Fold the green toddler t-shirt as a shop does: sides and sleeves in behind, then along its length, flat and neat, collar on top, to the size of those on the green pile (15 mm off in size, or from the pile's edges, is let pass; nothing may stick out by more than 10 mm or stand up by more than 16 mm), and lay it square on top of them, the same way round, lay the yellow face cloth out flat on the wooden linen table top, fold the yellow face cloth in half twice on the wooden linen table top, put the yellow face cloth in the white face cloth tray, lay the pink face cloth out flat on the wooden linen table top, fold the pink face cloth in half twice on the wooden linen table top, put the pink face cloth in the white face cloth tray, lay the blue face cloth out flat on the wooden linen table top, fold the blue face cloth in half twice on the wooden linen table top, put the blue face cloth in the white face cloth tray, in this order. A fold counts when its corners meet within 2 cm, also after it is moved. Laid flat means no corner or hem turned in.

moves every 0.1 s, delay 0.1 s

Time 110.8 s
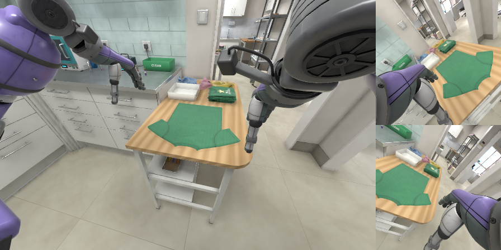C538 R532546307500600500542500591096t515488623i521606624m504606625r487607622e589506252 L447540347500600500458500409096t515512623i521394624m504394625r488393622e387537292 E525538

hold
B500499501
B502496504
B503492509
B505488513
B507483517
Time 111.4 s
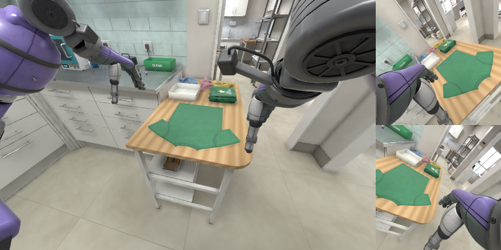C538 R532546307500600500542500591096t515488623i521606624m504606625r487607622e590506252 L447540347500600500458500409096t515512623i521394624m504394625r488393622e388537292 E525538

B509480521
B510476526
B511473529
B512470532
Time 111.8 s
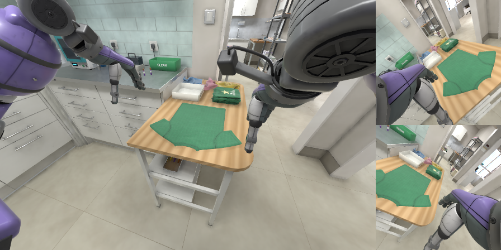C538 R532546307500600500542500591096t515488623i521606624m504606625r487607622e590506252 L447540347500600500458500409096t515512623i521394624m504394625r488393622e387537292 E525538

B514467535
B515466537
B516464539
B517462542
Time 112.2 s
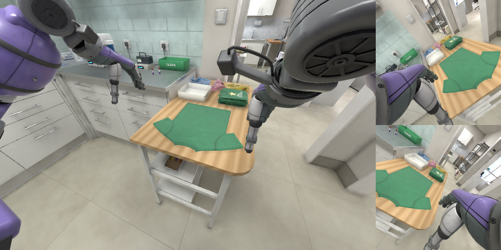C538 R532546307500600500542500591096t515488623i521606624m504606625r487607622e591506253 L447540347500600500458500409096t515512623i521394624m504394625r488393622e388537290 E525538

B517461542
B518460543
B518459544
B518459544
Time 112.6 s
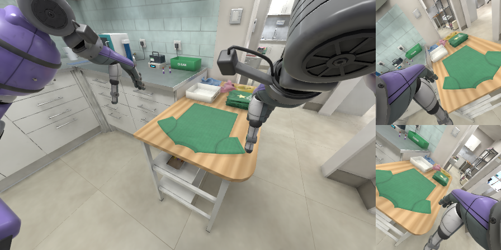C537 R532546307500600500542500591096t515488623i521606624m504606625r487607622e590506252 L447540347500600500458500409096t515512623i521394624m504394625r488393622e387537292 E525538

B517461542
B517462541
B516463540
B515465538
